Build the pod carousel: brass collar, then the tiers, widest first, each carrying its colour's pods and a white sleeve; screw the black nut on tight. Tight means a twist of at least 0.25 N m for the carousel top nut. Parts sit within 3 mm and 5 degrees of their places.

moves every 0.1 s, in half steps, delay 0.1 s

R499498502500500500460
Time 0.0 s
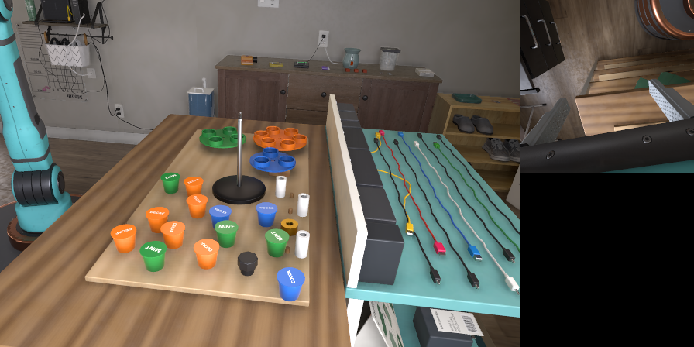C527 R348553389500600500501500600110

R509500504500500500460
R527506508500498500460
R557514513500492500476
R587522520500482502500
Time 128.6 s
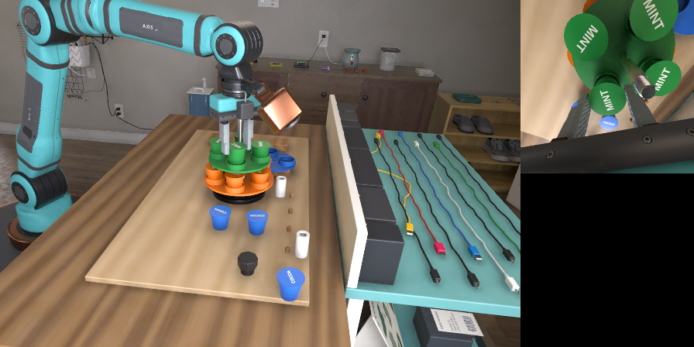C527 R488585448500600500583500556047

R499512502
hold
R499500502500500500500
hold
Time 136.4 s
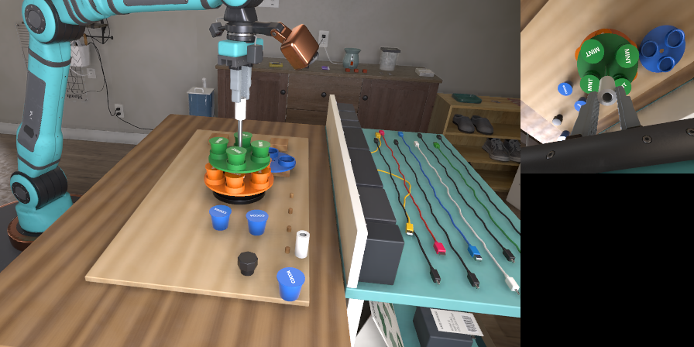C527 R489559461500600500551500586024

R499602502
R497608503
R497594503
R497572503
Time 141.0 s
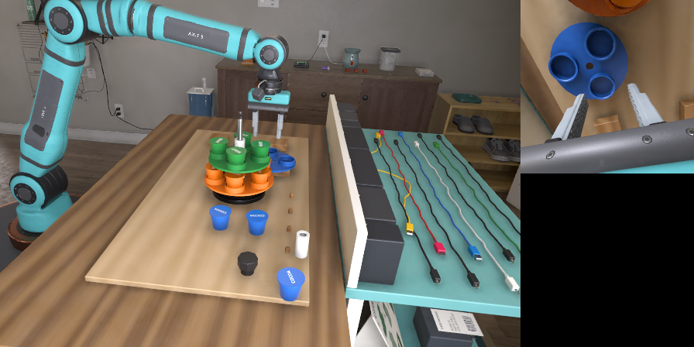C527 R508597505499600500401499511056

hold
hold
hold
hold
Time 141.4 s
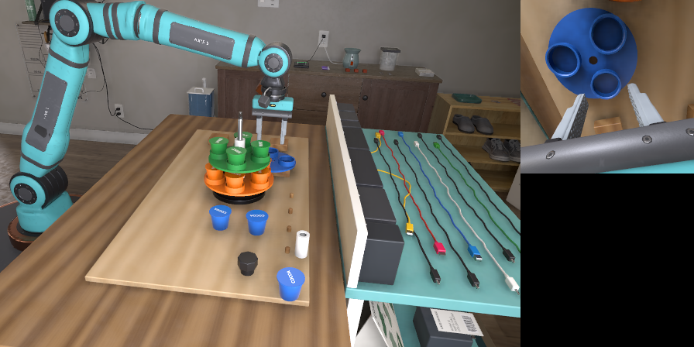C527 R510601506500600500400500509056

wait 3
R498498500
hold
hold
R500514498
R500530498500502498500
R500544498
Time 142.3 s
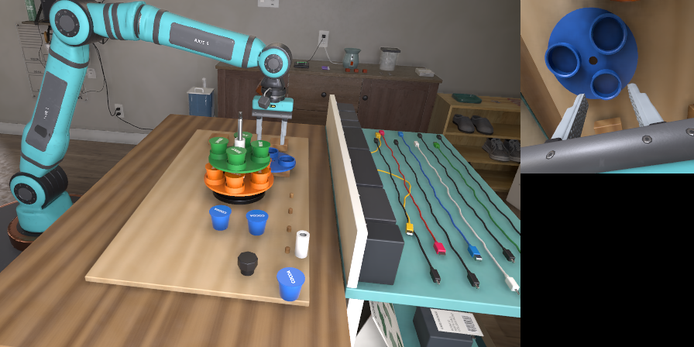C527 R510602506500600500400500509056

R500546500
R500538500
R498530500
hold
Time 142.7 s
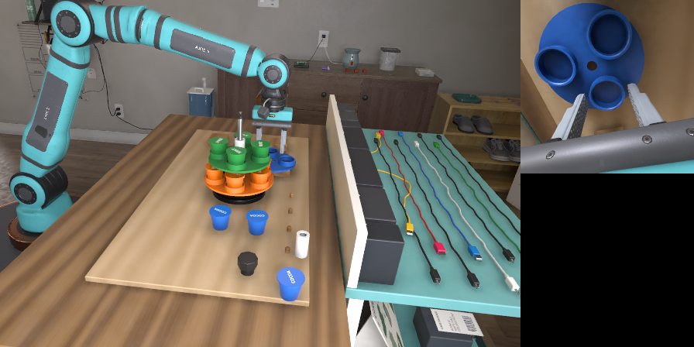C527 R510609506500600500401500510056

R498506500
hold
R498498500500500500493
hold
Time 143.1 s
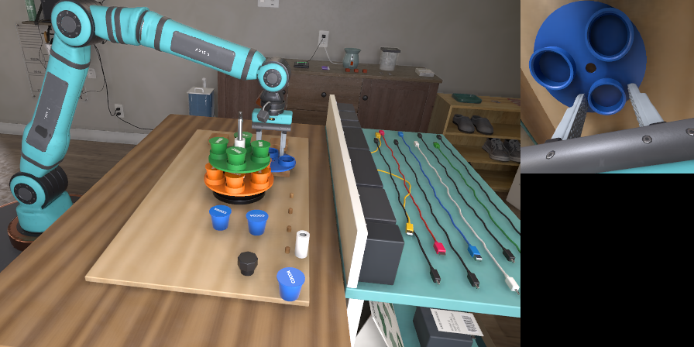C527 R510610506500600500401500510049

R498498500500500500493
hold
R499498502500500500493
hold
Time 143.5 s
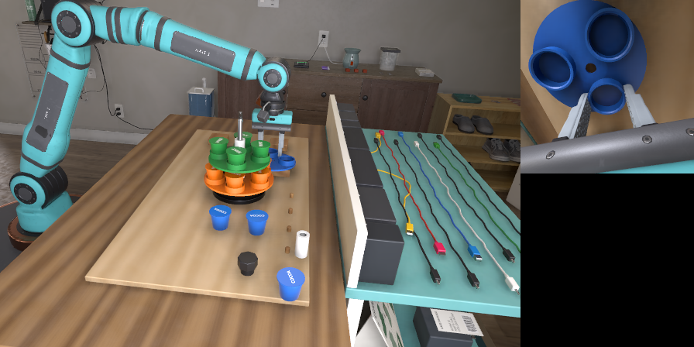C527 R510610506500600500401500510045

R499498502500500500493
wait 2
R498480500
R498460500
R497426497500494500500
R495396495500486500500
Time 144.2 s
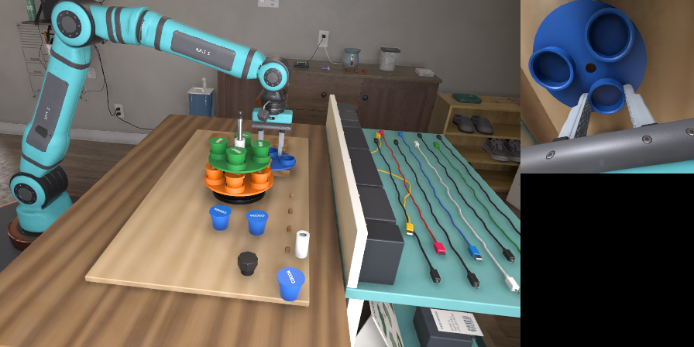C527 R510608506500600500401500510045

R489372488500472500500
R481358480500462500500
R472354468500454500500
R463356457500452500500
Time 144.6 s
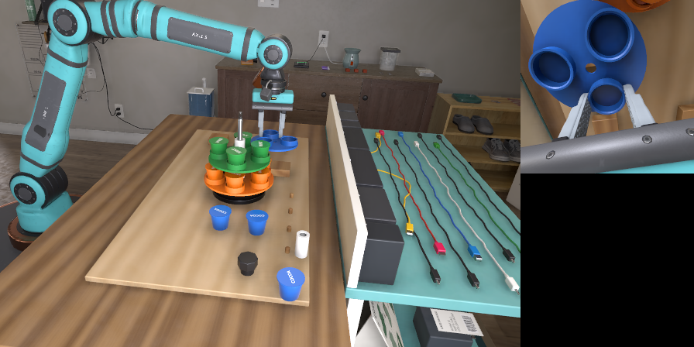C527 R509590504500600501400500496045

R452364444500450500500
R443374431498450500500
R433386417498450500500
R427398409498450500500
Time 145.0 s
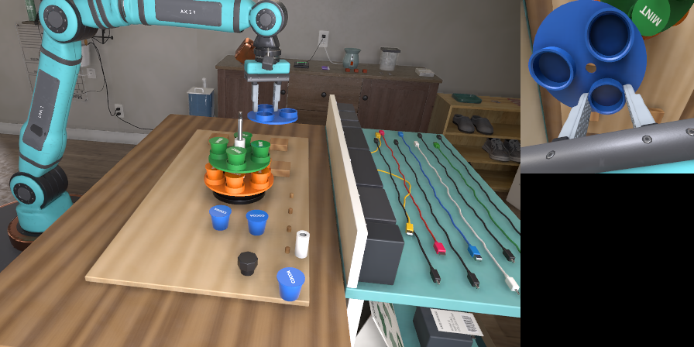C527 R502570495500600501404501471045

R418418398498450500500
R413438393498452500500
R413462393498458500500
R417484401498468500500
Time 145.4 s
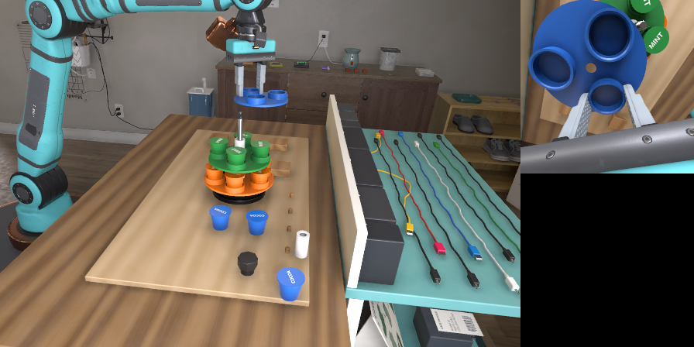C527 R491558480500600501415501447045

R437508425498478500500
R457520451
R476520475
hold
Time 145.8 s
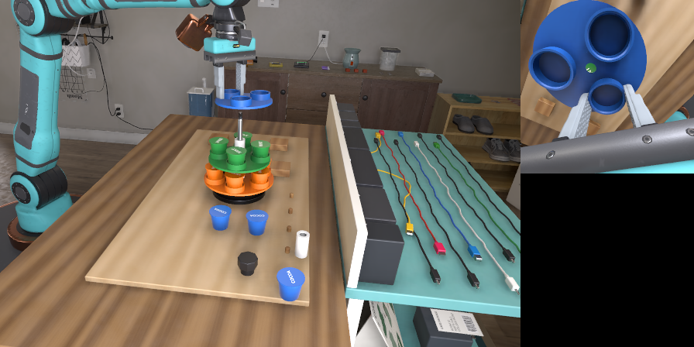C527 R482559468500600500422500437045

R495504497500500500500
hold
hold
hold
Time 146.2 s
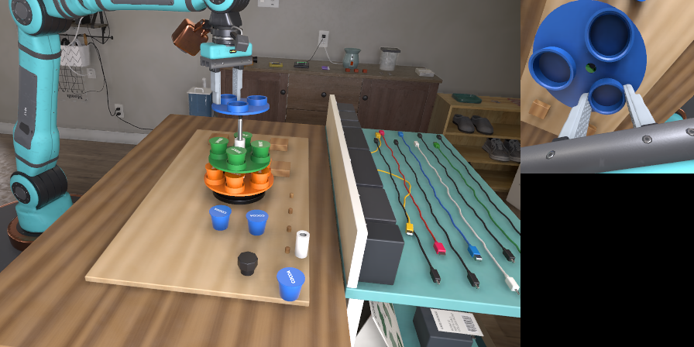C527 R481560467500600500422500437045

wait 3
R499496504
hold
hold
R497504505
R497512505
R497516505
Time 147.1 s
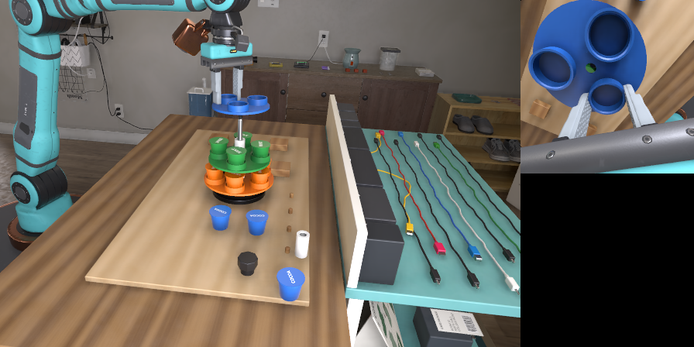C527 R481560467500600500422500437045

R497516503
R497518503
R497522503
R497530503
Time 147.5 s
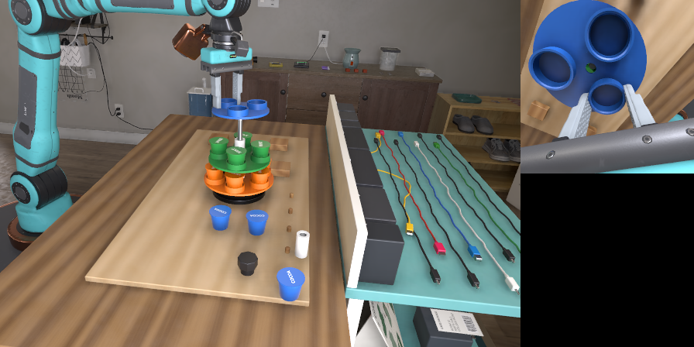C527 R481564468500600500422500437045

R499540502
R499556502
R499570502
R499568502
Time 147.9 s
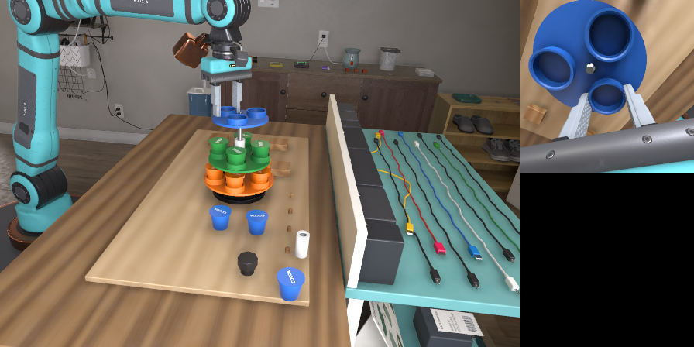C527 R481570467500600500422500437045

R497556503
R497536503
R497522503500500500510
R499510502500500500508
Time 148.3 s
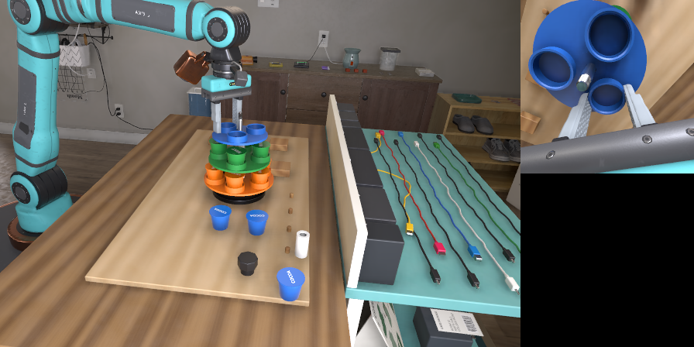C527 R481579467500600500422500437046

hold
R499500502
hold
hold
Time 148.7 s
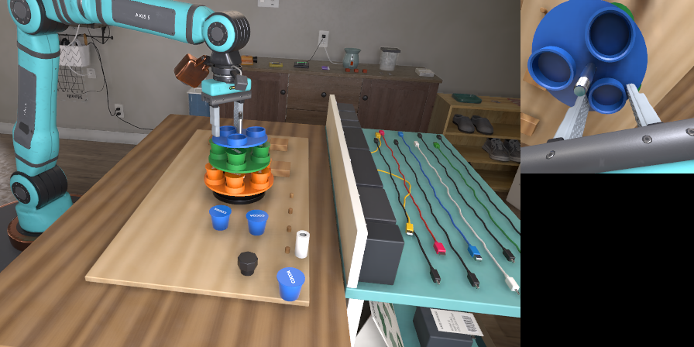C527 R481580468500600500422500437053

hold
R498482500
R498464499
R490440486500502500500
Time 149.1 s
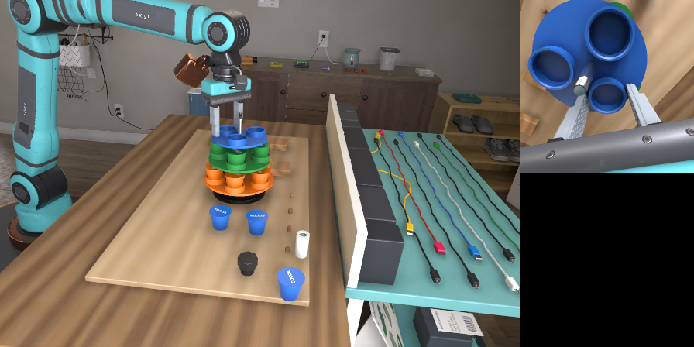C527 R481579467500600500422500437053

R482424469500504500500
R471424439500506500500
R461438413500508500506
R459464388500510500500
